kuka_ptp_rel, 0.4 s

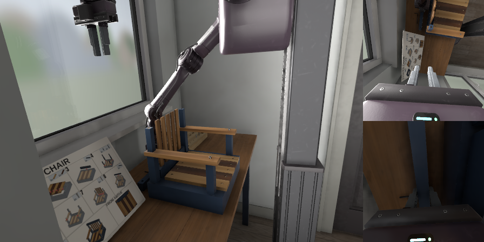R joints 51 4 -119 29 -41 3 45, 471 -139 31, 0 0 -100, -99 14 0, 28. L joints 138 38 -125 110 -76 33 -120, 456 191 579, 0 0 -100, -100 8 0, 22. Torso joints 945. Base. Camera 57 740 546, 29 -91 -29, -96 -28 -7

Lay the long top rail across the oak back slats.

R: PTP_REL {A1 9.72, A2 11.15, A3 4.01, A4 23.11, A5 -6.47, A6 -7.58, A7 4.93}
R: GRIP(0.0)
L: PTP_REL {A1 0.15, A2 0.14, A3 0.04, A4 0.17, A5 -0.08, A6 0.03, A7 0.03}
